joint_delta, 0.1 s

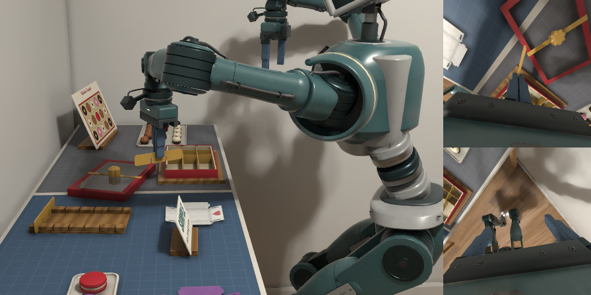R joints 141 53 -111 114 -55 98 -122, 352 -222 249, 0 0 -100, 0 -100 0, 110. L joints 115 54 -115 106 -77 82 -72, 444 257 84, 0 1 -100, 86 -51 0, 1. Torso joints 258. Base. Camera -235 1248 467, 44 -85 -30, -89 -46 2

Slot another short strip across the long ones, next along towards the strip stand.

R500500501499501501500500 L489446516514507486470499 B500500500
